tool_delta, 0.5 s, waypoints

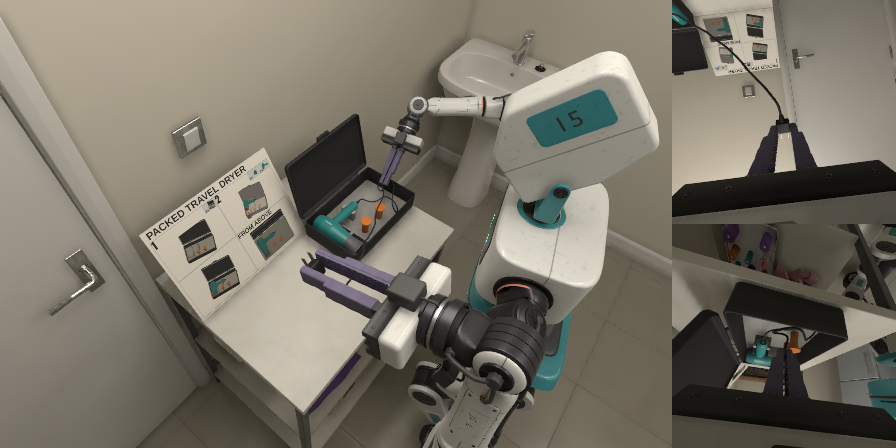R 179 1009 997, -39 64 -67, 86 -1 -51, 3. L -14 498 325, -79 23 57, -58 -1 -81, 23. Base. Camera 1106, 2 78 63, 100 -2 0

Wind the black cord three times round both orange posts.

R497500493478495481497 L513485468503501501477 B500500500
